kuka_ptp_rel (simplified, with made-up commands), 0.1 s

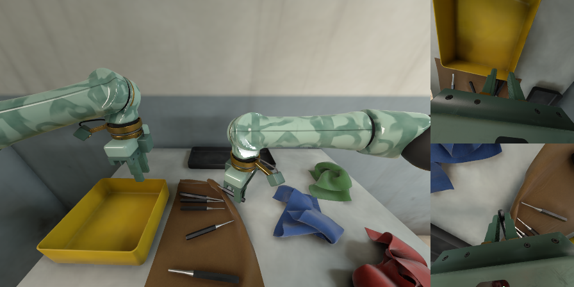R joints 120 24 -101 102 132 -99 52, 504 -71 894, 1 0 -100, -81 59 -1, 12. L joints 118 43 -86 103 146 -125 15, 517 200 970, 0 0 -100, 100 0 0, 24. Torso joints 190. Base. Head 0 32. Camera 226 0 1244, 85 0 -52, 0 -100 0

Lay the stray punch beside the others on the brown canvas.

R: PTP_REL {A1 0.42, A2 0.18, A3 -0.46, A4 0.56, A5 0.02, A6 0.52, A7 2.06}
R: GRIP(8.6)
